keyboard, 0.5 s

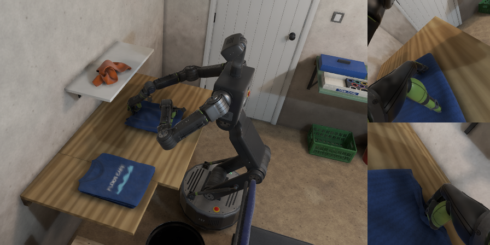R -250 1313 1606, -7 100 -2, -96 -7 -27, 0, tips 21 44 80, 17 48 125, 6 44 75, -10 40 66, -22 39 60. L 20 1288 1533, 1 100 1, -25 1 -97, 96, tips 15 12 123, 21 -105 124, 4 -106 125, -13 -106 122, -28 -104 102. Base. Camera 1327, 5 65 76, 100 -7 0

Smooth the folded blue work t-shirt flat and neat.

L> d1 f6
